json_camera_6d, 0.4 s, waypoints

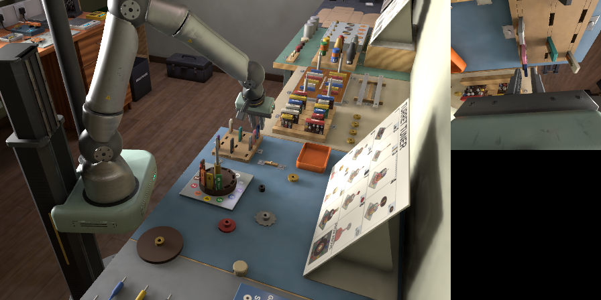R 106 -82 1239, 15 57 81, -92 -21 32, 18. Base. Camera 703, -1 -82 -57
{"arm": {"position": [0.106, -0.082, 1.239], "rotation": [-0.353, 0.797, -0.489, -0.923, -0.211, 0.323], "gripper": 0.018}, "base": [0.000, 0.000, 0.000]}

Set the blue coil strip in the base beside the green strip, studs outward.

{"arm": {"position": [0.105, -0.082, 1.239], "rotation": [-0.353, 0.797, -0.489, -0.923, -0.211, 0.323], "gripper": 0.000}, "base": [0.000, 0.000, 0.000]}
